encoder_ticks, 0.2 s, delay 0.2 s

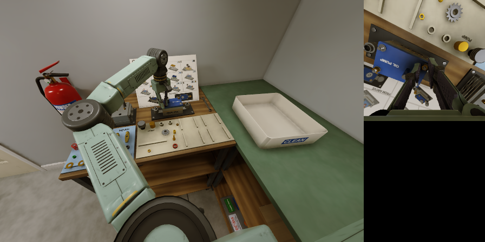R joints -32 101 82 78 81 100 110, 809 -81 94, 0 0 -100, -38 93 0, 18. Torso joints 599. Camera 234 -23 512, 68 -20 -70, -28 -96 0
1685,3195,2977,2933,2970,3187,3304,18,599

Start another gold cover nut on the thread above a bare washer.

1685,3210,2967,2935,2956,3200,3276,19,599
